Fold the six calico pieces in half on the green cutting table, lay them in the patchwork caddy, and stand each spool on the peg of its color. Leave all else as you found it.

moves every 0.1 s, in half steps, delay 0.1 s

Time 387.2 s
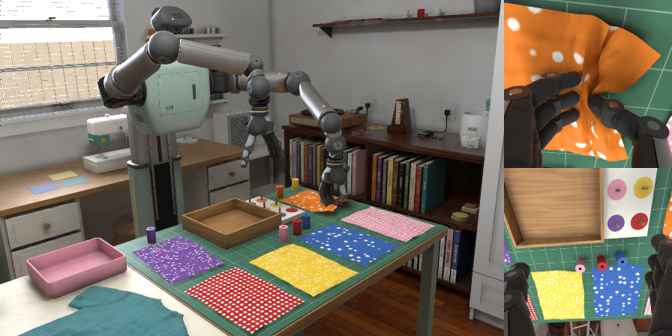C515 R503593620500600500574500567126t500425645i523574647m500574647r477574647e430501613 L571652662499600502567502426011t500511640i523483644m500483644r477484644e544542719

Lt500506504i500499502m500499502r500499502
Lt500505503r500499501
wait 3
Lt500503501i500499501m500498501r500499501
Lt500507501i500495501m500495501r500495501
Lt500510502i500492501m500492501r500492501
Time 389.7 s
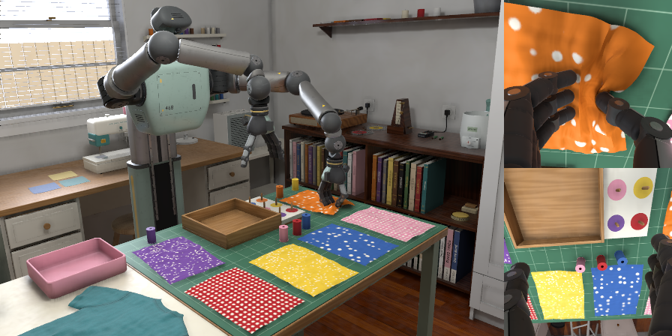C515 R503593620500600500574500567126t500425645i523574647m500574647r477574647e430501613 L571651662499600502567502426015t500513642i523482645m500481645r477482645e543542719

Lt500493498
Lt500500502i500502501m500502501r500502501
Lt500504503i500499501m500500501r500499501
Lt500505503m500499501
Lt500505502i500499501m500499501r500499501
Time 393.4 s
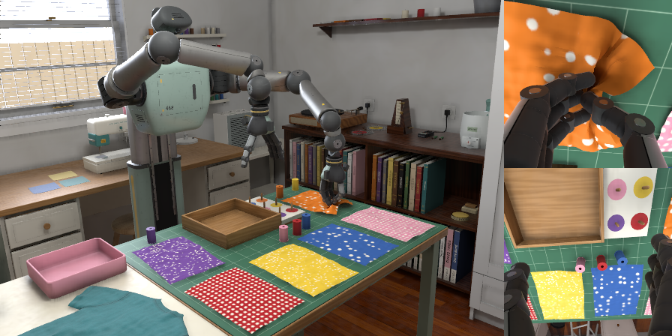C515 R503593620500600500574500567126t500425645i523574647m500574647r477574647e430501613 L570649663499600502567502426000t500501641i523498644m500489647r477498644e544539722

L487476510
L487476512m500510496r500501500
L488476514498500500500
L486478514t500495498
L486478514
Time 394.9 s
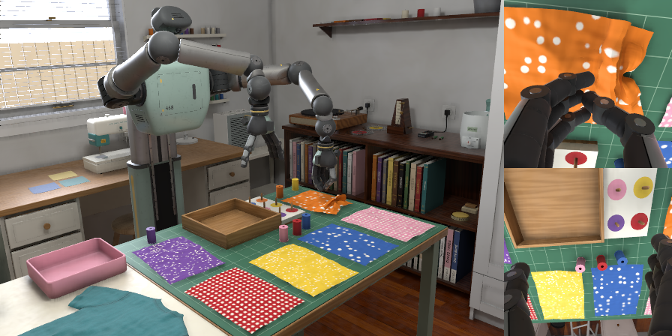C515 R503593620500600500574500567126t500425645i523574647m500574647r477574647e430501613 L564637670500600500567500426000t500503643i523496646m500489648r477496646e547533734

L502498502t500526503i500476502m500485500r500476502
L504498502t500536501i500473501m500472500r500473501
L506498499
L508498499i500483499m500483499r500483499
L510498501
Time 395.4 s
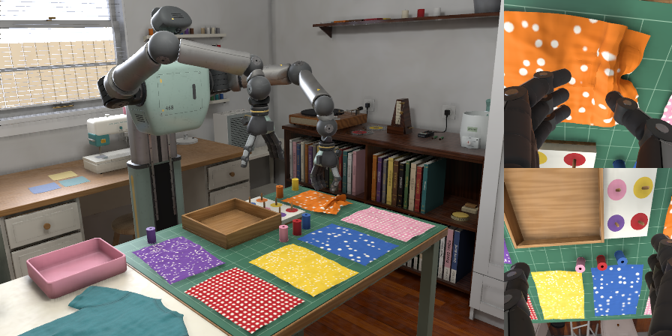C515 R503593620500600500574500567126t500425645i523574647m500574647r477574647e430501613 L566637670500600500567501426054t500536646i523469648m500465648r477469648e547533733

L508500501m500497499
L508500501
L508500501
L508500499500500500500
L506502499
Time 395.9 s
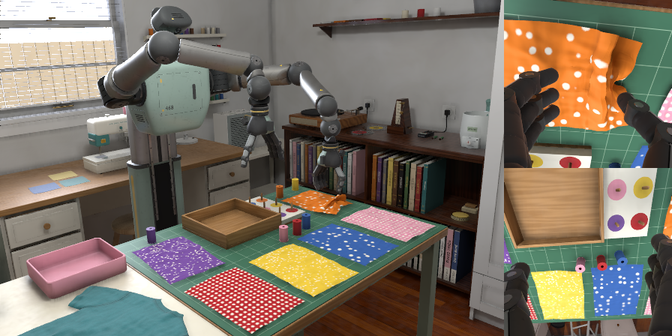C515 R503593620500600500574500567126t500425645i523574647m500574647r477574647e430501613 L569638670500600501567501426064t500542645i523460647m500460647r477460647e547533732

L508502501
L506500501
L506500499500500500500
L504502500
L504502502
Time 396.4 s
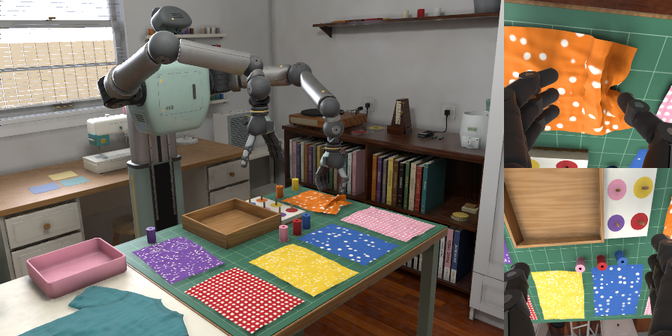C515 R503593620500600500574500567126t500425645i523574647m500574647r477574647e430501613 L572639670499600501567501426064t500542645i523460647m500460647r477460647e546534731

L502502502502500500500
L502504502
L502504500500500500500
L500504500
L498504500
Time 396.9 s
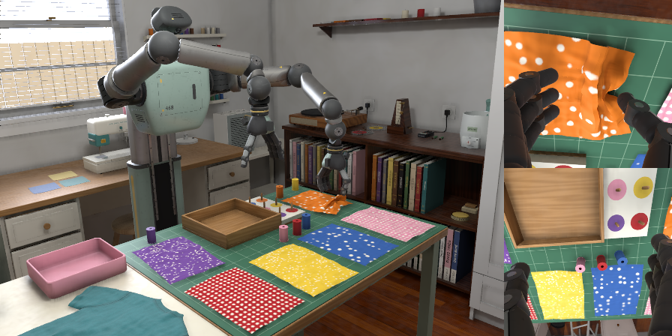C515 R503593620500600500574500567126t500425645i523574647m500574647r477574647e430501613 L573641670499600501567502426064t500542645i523460647m500460647r477460647e546535730

L498506502
L498506500
L498508500
L498512500
L498518500
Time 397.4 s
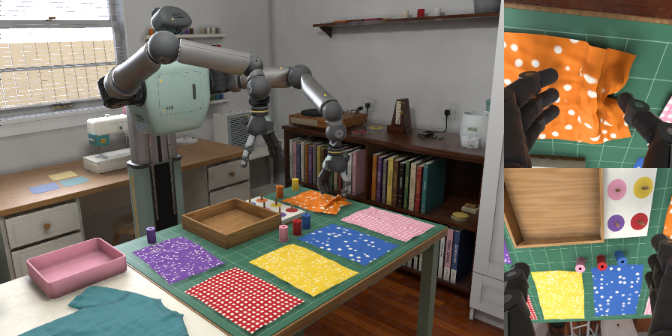C515 R503593620500600500574500567126t500425645i523574647m500574647r477574647e430501613 L573643670499600501567502426064t500542645i523460647m500460647r477460647e546537729

L496522500
L496524502
L498522502
L498518500
L496512500
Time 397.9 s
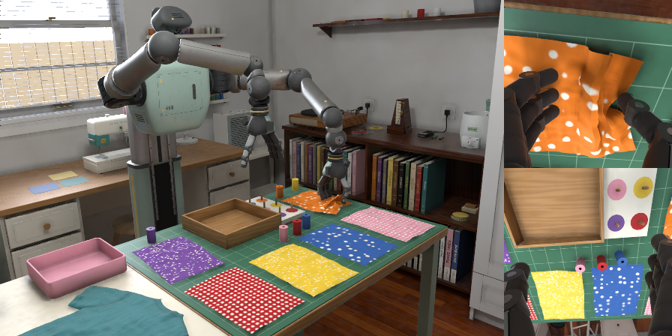C515 R503593620500600500574500567126t500425645i523574647m500574647r477574647e430501613 L573650670499600501567502426064t500542645i523460647m500460647r477460647e546540727

L496508500
hold
hold
hold
L500500498t500502500i500498500m500497500r500498500
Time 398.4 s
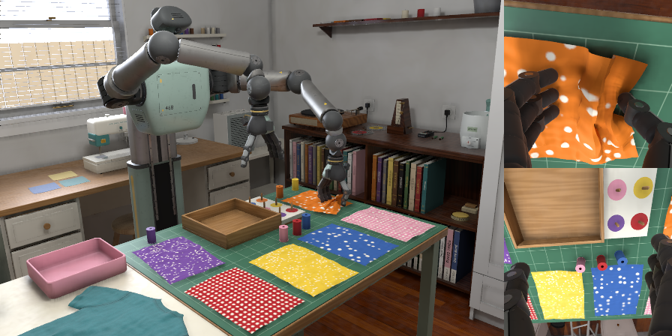C515 R503593620500600500574500567126t500425645i523574647m500574647r477574647e430501613 L573651670499600501567502426064t500542645i523460647m500460647r477460647e546541727

L502500498t500505500i500493500m500493500r500493500
L502500496t500509500i500489499m500489499r500489499
L502500498t500511500i500485499m500485499r500485499
L502500498t500512500i500482499m500482499r500482499
L502500498t500515500i500481499m500483499r500485499
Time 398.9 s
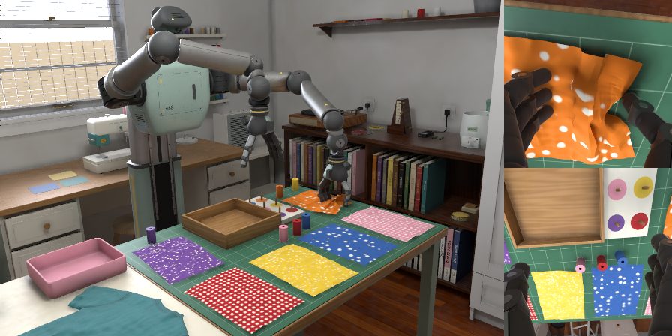C515 R503593620500600500574500567126t500425645i523574647m500574647r477574647e430501613 L574651669499600501567502426085t500550645i523448646m500447646r477448646e545541725

L502498498t500517499i500489500m500491500r500491500
L504498496t500516498i500497500m500498500r500497500
L504498496t500513498i500502501m500501501r500500501
L502498496t500506499
L502496496t500499500
